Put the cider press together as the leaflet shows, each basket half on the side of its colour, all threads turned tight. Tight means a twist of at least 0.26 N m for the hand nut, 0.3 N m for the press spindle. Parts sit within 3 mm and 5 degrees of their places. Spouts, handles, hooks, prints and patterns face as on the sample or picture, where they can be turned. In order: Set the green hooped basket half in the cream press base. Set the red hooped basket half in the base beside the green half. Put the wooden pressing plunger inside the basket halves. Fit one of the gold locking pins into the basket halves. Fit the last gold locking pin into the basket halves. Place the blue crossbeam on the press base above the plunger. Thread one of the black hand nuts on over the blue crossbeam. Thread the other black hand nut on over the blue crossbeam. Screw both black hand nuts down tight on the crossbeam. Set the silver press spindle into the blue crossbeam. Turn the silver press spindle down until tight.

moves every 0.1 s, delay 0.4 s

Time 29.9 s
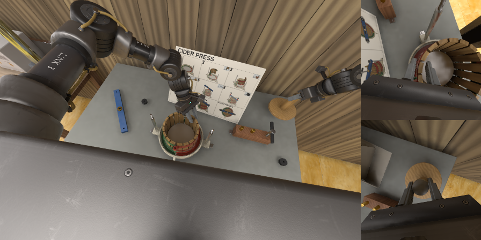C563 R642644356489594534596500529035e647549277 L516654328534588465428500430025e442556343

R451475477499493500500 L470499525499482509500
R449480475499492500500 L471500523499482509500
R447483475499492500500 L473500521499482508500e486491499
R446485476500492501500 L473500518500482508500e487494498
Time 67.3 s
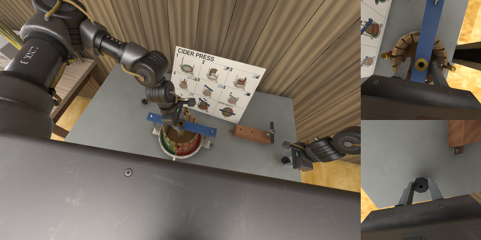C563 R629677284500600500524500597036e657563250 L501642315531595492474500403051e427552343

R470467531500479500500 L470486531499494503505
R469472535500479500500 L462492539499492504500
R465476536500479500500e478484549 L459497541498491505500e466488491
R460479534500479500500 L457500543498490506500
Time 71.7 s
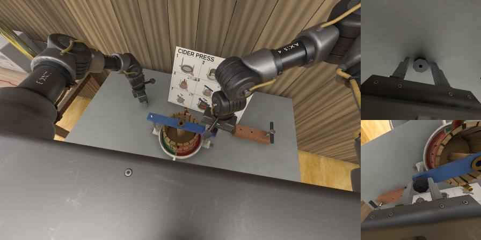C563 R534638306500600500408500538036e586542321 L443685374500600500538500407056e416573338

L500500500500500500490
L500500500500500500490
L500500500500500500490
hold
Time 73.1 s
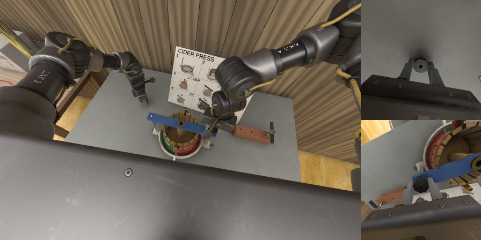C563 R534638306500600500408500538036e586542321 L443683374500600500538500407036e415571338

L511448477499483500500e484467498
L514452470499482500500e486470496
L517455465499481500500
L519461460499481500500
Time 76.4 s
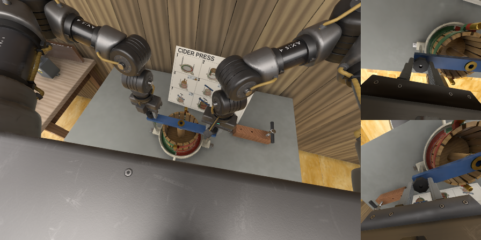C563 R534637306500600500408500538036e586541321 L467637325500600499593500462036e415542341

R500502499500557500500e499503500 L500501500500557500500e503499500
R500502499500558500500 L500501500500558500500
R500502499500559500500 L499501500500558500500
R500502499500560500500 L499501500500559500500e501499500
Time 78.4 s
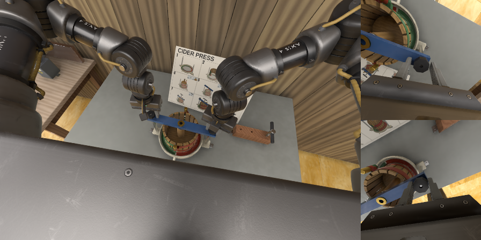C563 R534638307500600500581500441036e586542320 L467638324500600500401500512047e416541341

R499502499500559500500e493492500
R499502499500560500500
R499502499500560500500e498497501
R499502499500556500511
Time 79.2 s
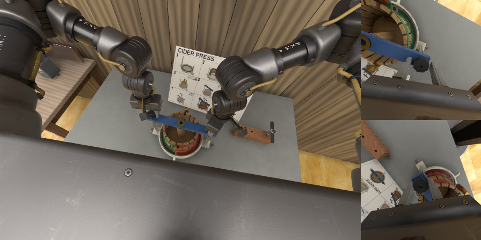C563 R534638307500600500434500425036e586541321 L467638325500600500401500512047e416541341

hold
hold
hold
R500500500500478500500 L500500500500477500500
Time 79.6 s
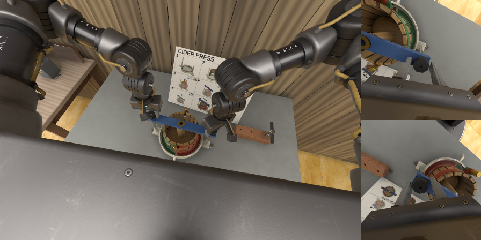C563 R534639306500600500413500450047e586542321 L467639325500600500401500512047e417542341

R500500500500455500500 L500500500500455500500e499499500
R500500500500443500500 L500500500500443500500
R500500500500442500500e498495500 L500500500500442500500
R500499500500443500500 L500499500500443500500
R500500500500442500500 L499500500500442500500
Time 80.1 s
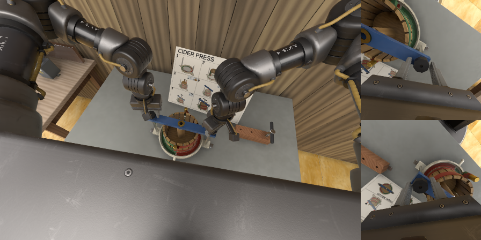C563 R534639306500600500418500442047e586542321 L467639325500600500400500502047e416542341

R500500500499442500500 L499500499500442500500e499499500
R500500500499443500500 L500500500501442500500
R500500500500442500500e497495500 L501500500501442500500
R500500499500442500500 L500500499500442500500
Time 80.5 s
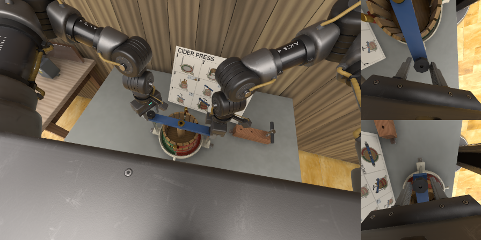C563 R534638306500600500495500400047e585540321 L467638325500600499437499422047e416542341

R500500500500442500500 L500500500500442500500
R500500500500443500500 L500500500500443500500e501501500
R501500500500443500500 L500500500500443500500
R501500500500443500500e498495500 L500500500500442500500
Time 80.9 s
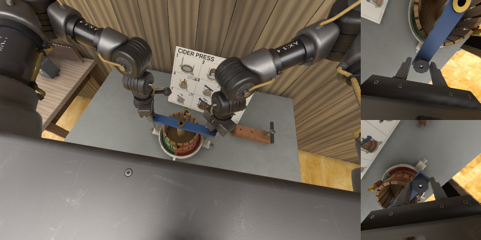C563 R534639306500600499561499421047e585540321 L467638325500600500503500400047e416542341

R500500500499443501500 L500500500500442500500
R499500500499442500500 L500500499500442500500e502499500
R500500500500443500500 L500500499500443500500
R500500500500442500500e497496500 L500500500500443500500
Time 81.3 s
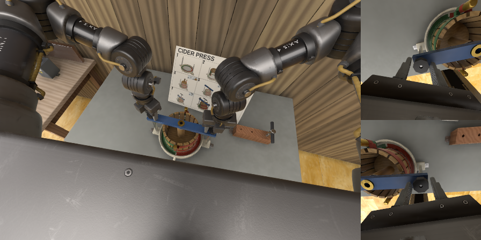C563 R534638306501600500600499501047e584538321 L467638325500600500581500442047e416543341

R501500499500442501500 L500500500500443500500
R500500499499442500500 L500500500500442500500
R500499500500443500500e498495500 L500500500500442500500e502500500
R500500501500443500500 L500500500500442500500
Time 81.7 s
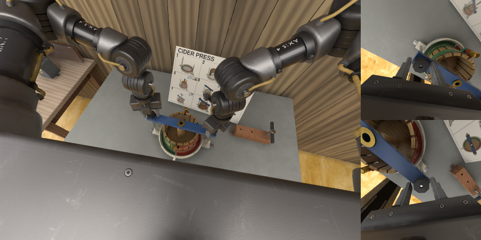C563 R534639306500600500568500573047e583537321 L467638324500600500598500519047e416543341

R500500500500442500500 L500499500500442500500
R500500499499442500500e498496500 L500500499500443500500
R500500500499443500500 L500500500500443500500
R500500500499443500500 L500500500500442500500e502498500
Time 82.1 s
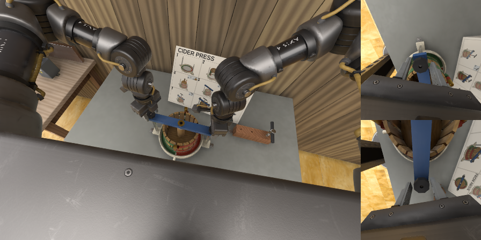C563 R534638306500600500494500600047e583536321 L467638325500600500553500585047e415544341

R500500500500442500500 L500500500500442500500
R500499500500445501460 L501499500500446500460
R501498500500464501460 L500499499500464500460
R501497500500485500460 L500498499500485500460e502493500
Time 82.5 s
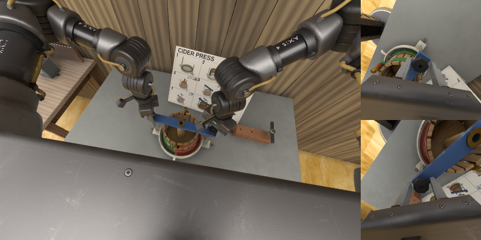C563 R534638306501600499430501571047e582534321 L467638325500600500485500599047e415544341

R500498500500497500460 L500498499500497500462
R501499500500500500490
R501499500500501500490
R501499500500501500490
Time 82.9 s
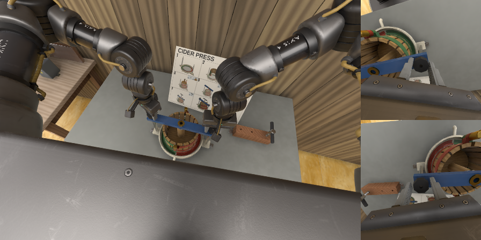C563 R534638306500600500400500509046e582534320 L467638324500600500425500566038e415544341

hold
hold
hold
R500499500500522500500e499497500 L500498499500522500500
R500499500500545500500 L500499499500545500500
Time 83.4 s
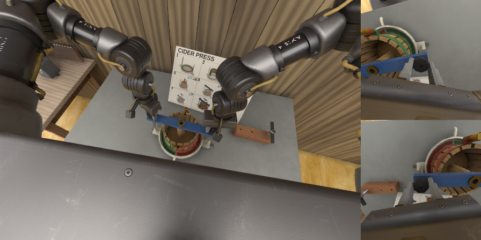C563 R534638306500600500400500506037e582534320 L468638324500600500423500564037e416543341

R501499500500557500500 L500499499500557500500
R501499500500558500500 L499499499500558500500e499496500
R501499500500559500500 L499499500500558500500
R501499500500559500500e499500499 L499499500500558500500
R501499500500558500500 L499499500500558500500
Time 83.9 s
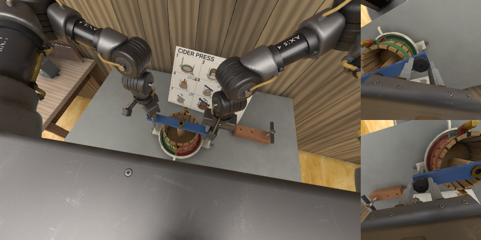C563 R534638306500600500406500535037e582534320 L468638324500600500445500584037e416543341

R501499500500558500500 L499499500500559500500
R501499500500558500500 L499499500500558501500e500497501
R501499499500558500500 L499499500500558500500
R501499499500557500500 L500499500500557500500
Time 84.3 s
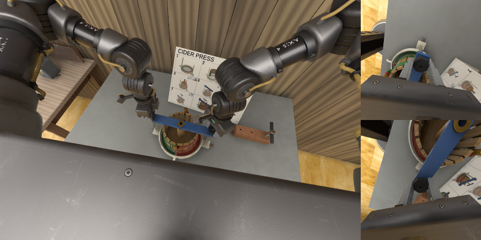C563 R534639307500600500461500592037e583535320 L467639324500600500522500598037e416543341

R501499499500557500500e502501499 L500499501500558500500e502496500
R501499499500558500500 L500499501500558500500
R501499499500558500500 L500499501501558500500
R501499499500558500500 L500499501501558500500
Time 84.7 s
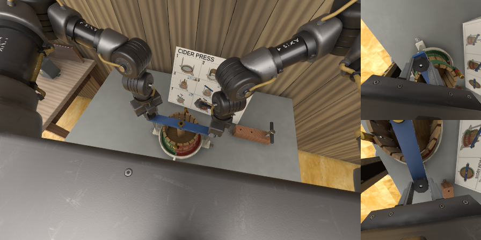C563 R534639307500600500531500595037e583537321 L468639324500600500581500558037e416543341

R501499499500558500500e501500500 L500499501500559500500
R500499499500557500500 L500499501500558500500
R500499499500557500500 L501499501501557500500e503495500
R500499499500558500500 L501499500501558500500
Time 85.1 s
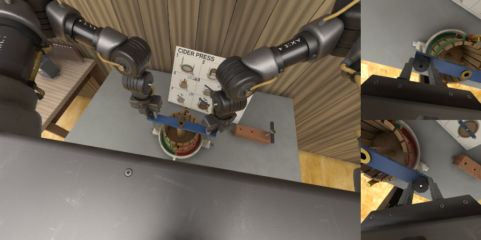C563 R534638307500600500594500534037e584537320 L467638324500600500596500472037e416542341

R500499499500559500500 L501499500500558500500
R500499499500558500500e499501500 L501499500500558500500
R500499499500557500500 L501499500500558499500
R500499499500558500500 L501499500500558499500e502497499
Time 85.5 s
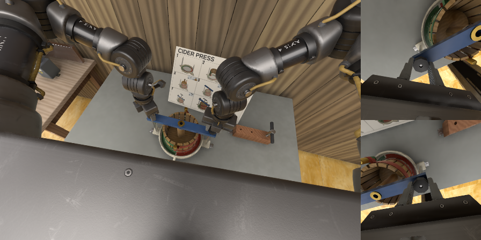C563 R534638307500600500589500455037e585538320 L467638324500600500545500411037e416541341

R500499499500558500500 L501499500500558500500
R500499499500557500500 L501499499500558500500
R500499500500557500500e499500500 L501499499500558500500
R500499500500558500500 L501499499500558500500
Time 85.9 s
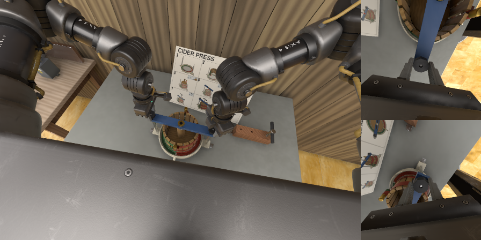C563 R534638307500600500538500408037e585539320 L467638324500600500475500403037e416541341

R500499500500555500511 L501499499500554500511
R500499500500536500500 L500499499500536500500e500497500
R500499500500516500500 L500499499500516500500
hold
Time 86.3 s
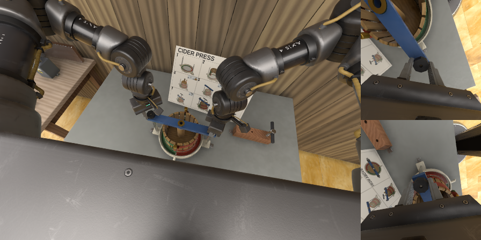C563 R534638306500600500450500413037e586540320 L467638324500600500408500461037e417540341

hold
hold
hold
hold
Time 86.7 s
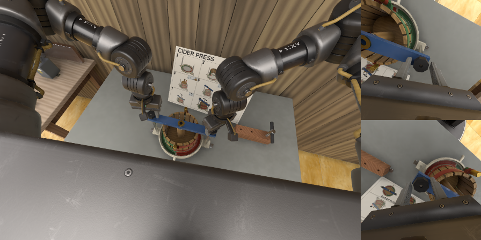C563 R534638307500600500413500450048e586541321 L467638324500600500401500512048e417540341

R500500500500477500500 L500499500500478500500
R500500500500454500500e497496500 L500500500500455500500
R500500500500441500500 L500500500500443500500
R500499500500441500500 L500500500500443500500
R500500499500440500500 L500500500500442500500e499500500
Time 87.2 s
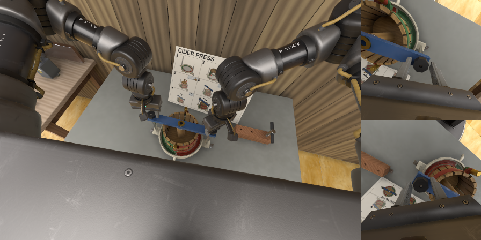C563 R534638307500600500413500450048e586541320 L467638324500600500401500512048e417539341

R500500499500441500500 L500500499500442500500
R500500500500441500500e497495500 L500500500500442500500
R500499500500441500500 L500500500500442500500
R500500500500441500500 L500500500500443500500e500500500
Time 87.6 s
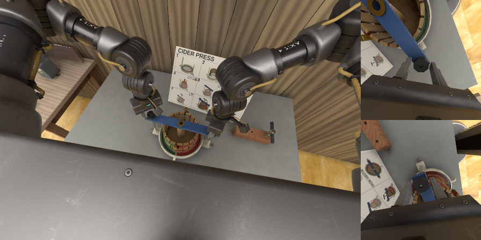C563 R534638307500600500468500405048e586540321 L467638324500600500416500445048e417541341

R500500500500441500500 L500500499500442500500
R500500500500440500500 L500499500501442500500
R500500500500440500500e498496500 L500499500501442500500e500500500
R500500500500441500500 L500500500500442500500
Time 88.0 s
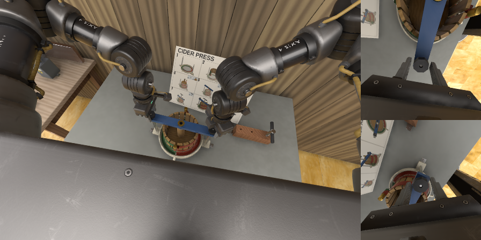C563 R534638307500600500539500408048e585539321 L467638324500600500473500404048e416541341

R500499500500441500500 L500500500500442500500
R500499499500441500500e499496500 L500500500500442500500e500500500
R500500500500441500500 L500500500500443500500
R500500500500441500500 L500500500500442500500
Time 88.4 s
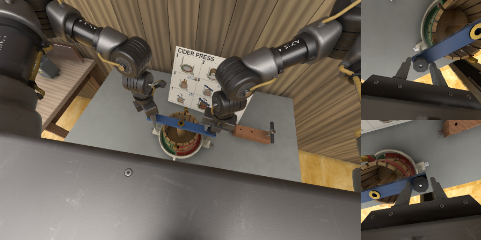C563 R534638307500600500594500467048e584538321 L467638324500600500551500414048e416541341

R500500500500441500500e499496500 L500500499500442500500
R500500500500441500500 L500499500500442500500
R500500500500440500500 L500499500500442500500e501498500
R500500500499441500500 L500500500500443500500
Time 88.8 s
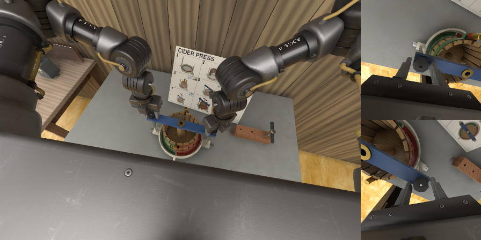C563 R534638306500600500588500548048e584536320 L467638324500600500598500478048e416541341

R500500500499440500500 L500500500500442500500
R500500500500440500500e498495500 L500500500500442500500
R500500499500441500500 L500500500500443500500
R500499499500442500500 L500500499500443500500e502500500
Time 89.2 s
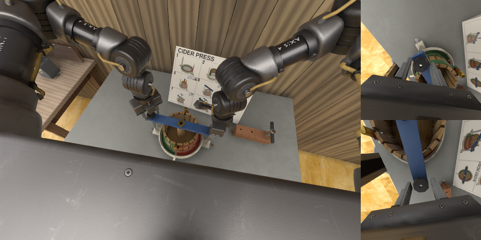C563 R534638307500600500524500597048e583536320 L467638324500600500583500556048e416542341

R500500499500442500500 L500500499500442500500
R501500500500441500500 L500500499500442500500
R500500500500444500460e497496500 L500500500500446500460e500500499
R500500501500463500460 L500499500500464500460
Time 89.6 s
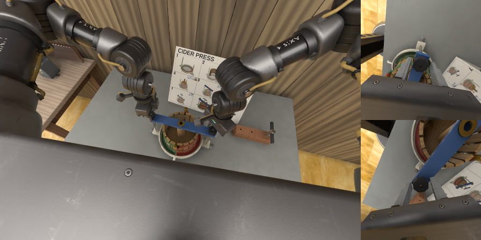C563 R534638307500600500435500576048e582534320 L467638324500600500507500600048e415543341

R500500500500484500460 L500498500500484500460
R500500500500497500460 L500499499500497500463
R500500500500500500490
R500500500500500500490
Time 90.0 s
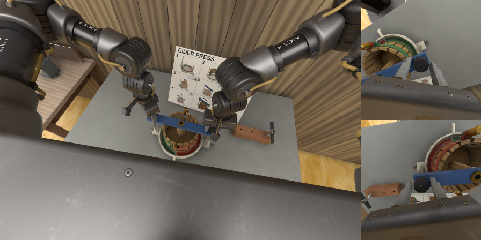C563 R534638306500600500400500506048e582533320 L467638324500600500433500574048e415543341

R500500500500500500490
hold
hold
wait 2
R500500500500524500500 L500499499499523500500
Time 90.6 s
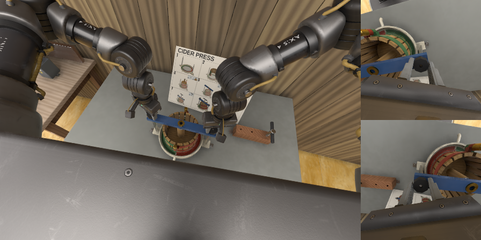C563 R534638307500600500400500491037e581533320 L467638324500600500423500564036e416543341

R500500500500547500500 L500499499499546500500
R500500500500558500500e500502500 L500499499500557500500
R500500500500559500500 L500499499500558500500e501496500
R500500500500559500500 L500499500499558500500
R500500500500560500500 L500499500499558500500
R500500500500560500500 L500499500500558500500
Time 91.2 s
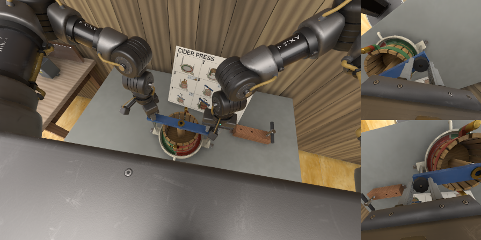C563 R534638307500600500405500532037e582534320 L467638324500600500455500589036e416543341

R500500500500559500500e502502500 L500499500500558500500e501497500
R500500500500559500500 L500499500500558500500
R500500499500560500500 L500499500500558500500
R500500499500559500500 L500499500500558500500
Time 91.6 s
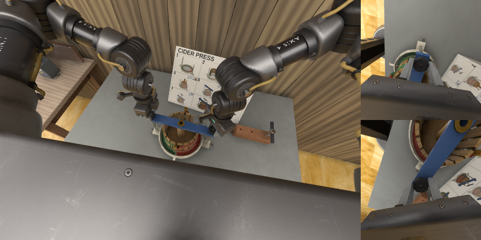C563 R534638307500600500460500592037e582535321 L467638324500600500534500594036e416542341

R500500499500559500500e501501500 L500499500500558500500e502496500
R500500499500559500500 L500499500500558500500
R500500499500559500500 L500499500500558500500
R500500499500560500500 L500499500500558500500
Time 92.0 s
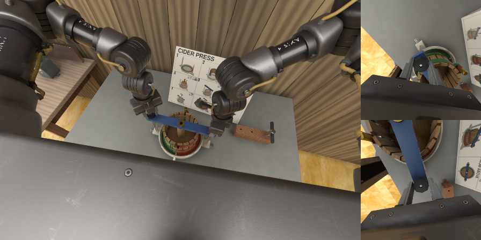C563 R534638307500600500541500591037e583536320 L467638324500600500592500540036e416542341

R500500499500560500500e500502500 L500499500501558500500e501496500
R500500499500559500500 L500499500501558500500
R500500499500559500500 L500499500501558500500
R500500499500559500500 L500499500501558500500
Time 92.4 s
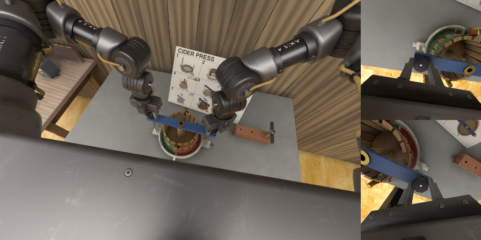C563 R534639307500600499595500531037e584538320 L467638324500600500592500460036e416542341

R500500499500559500500e500501500 L500499500501558500500
R500500500500559500500 L500499500500557500500
R500500500500560500500 L500499500500558500500e502496500
R500500500500560500500 L500499500500558500500
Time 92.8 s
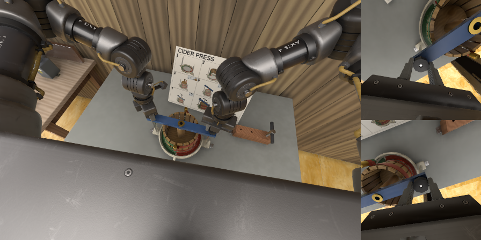C563 R534639306500600500586500450037e585539320 L467638324500600499534499406036e416541341

R500500500500560500500 L500499500500559500500
R500500500500559500500e499502500 L500499499500558500500e501497500
R500500500500559500500 L500499499500558500500
R500500500500559500500 L500499499500558499500
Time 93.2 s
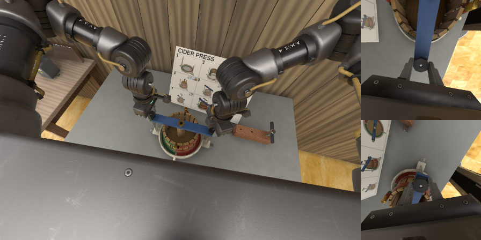C563 R534639307500600500521500402037e586540321 L467638324500600499455499411036e416541341

R500500500500556500500 L500499499500554499500
R500500500500537500500 L500499499500536500500
R500500500500515500500 L500499499500514500500e501497500
hold
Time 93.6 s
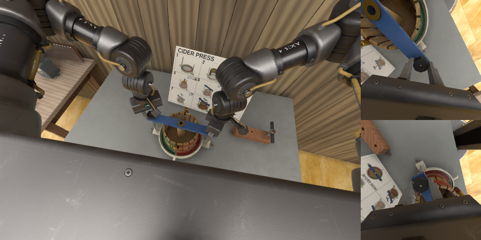C563 R534638307500600500442500419037e586541320 L467638324500600500404500471036e417540341

hold
hold
R500500500500499500511 L500499499500500500512
L500499499500499500500
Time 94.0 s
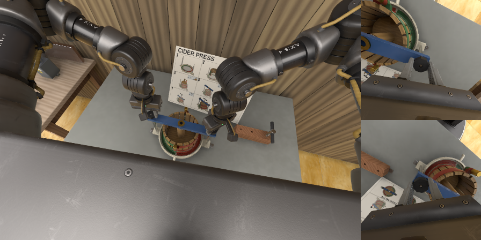C563 R534638307500600500413500450037e586542320 L467638324500600500401500513036e417540341

R500500500500498500500
R500500499500494500500e497497500 L500499499500494499500
R500500499500476500500 L500499499500475499500
R500500499500455500500 L500499500500455500500
R500500500500443500500 L500500500500443500500e502500500
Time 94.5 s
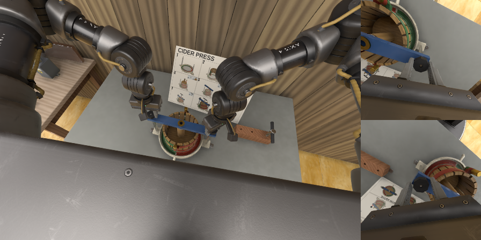C563 R534638307500600500413500450048e586542320 L467638324500600500401500513036e417539341

R501500500500442500500 L500500500500441500500
R501500500500441499500e498494501 L500500500500440500500
R500500500500441499500 L500500500500441500500
R499499500500440500500 L500500500500440500500
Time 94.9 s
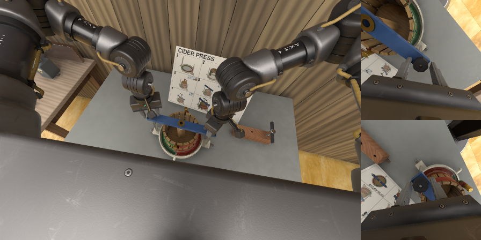C563 R534639307500600500442500419048e586541321 L468638324500600500404500471048e417540341

R499500499500440500500e499496500 L500500500500441500500e500502500
R500500499500441500500 L500500500500441500500
R501500500500441500500 L500500500500441500500e499498500
R500499500500441500500 L500500499500441500500
